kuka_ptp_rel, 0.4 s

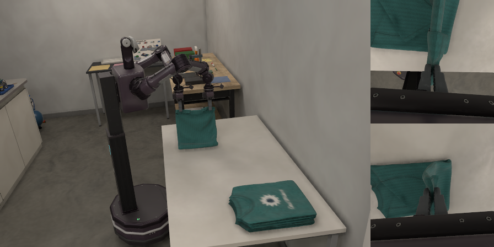R joints 128 28 -135 93 -72 29 -20, 520 -238 239, -4 -13 -99, -26 -96 14, 7. L joints 116 -12 -96 92 -68 25 4, 327 -184 252, -3 -13 -99, -25 -96 13, 5. Torso joints 751. Base. Camera -289 -2068 1048, 29 86 -41, 93 -35 -7

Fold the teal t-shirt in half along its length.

R: PTP_REL {A1 0.37, A2 1.11, A3 -0.51, A4 0.48, A5 -0.05, A6 -0.37, A7 -0.77}
R: GRIP(5.6)
L: PTP_REL {A1 0.08, A2 -1.47, A3 0.05, A4 -1.50, A5 -0.04, A6 0.26, A7 0.03}
L: GRIP(0.0)
SET_base({forward 2.3, left 8.3, turn_left 0.02})
